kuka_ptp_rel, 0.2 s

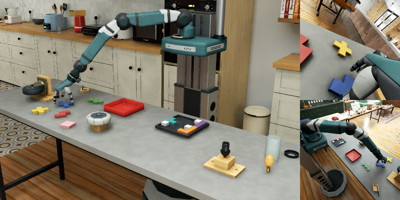R joints 43 85 55 3 0, 593 -470 883, 0 0 -100, 74 -67 0, 56, tips 15 -2 125, 15 95 126, 6 44 69. Torso joints 864. Base. Camera 1722 1195 1561, -71 -62 -33, -66 75 -1

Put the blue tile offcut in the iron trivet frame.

PTP_REL {A1 0.31, A2 -2.00, A3 2.97, A4 -1.11, A5 -5.89}
GRIP(69.9)
SET_thumb({thumb_x 0.0, thumb_y -2.7, thumb_z -0.9})
SET_index({index_x 0.4, index_y 3.0, index_z -1.3})
SET_middle({middle_x 0.0, middle_y -0.3, middle_z 1.5})
